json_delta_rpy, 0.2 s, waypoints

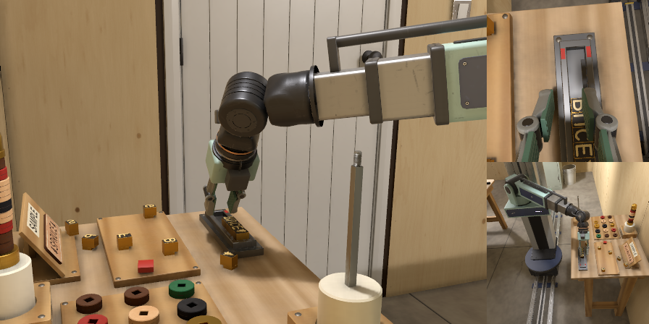R 500 457 841, 56 -1 -83, -3 -100 -1, 28. Base. Camera -354 719 1140, 91 -32 -24, -33 -94 0

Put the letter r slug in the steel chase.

{"arm": {"position": {"x": 6.0, "y": 59.4, "z": 14.0}, "rotation": {"roll": 1.7, "pitch": 4.2, "yaw": -7.9}, "grip": 0.35}, "base": {"forward": -0.6, "left": -0.1, "turn_left": 0.0}}
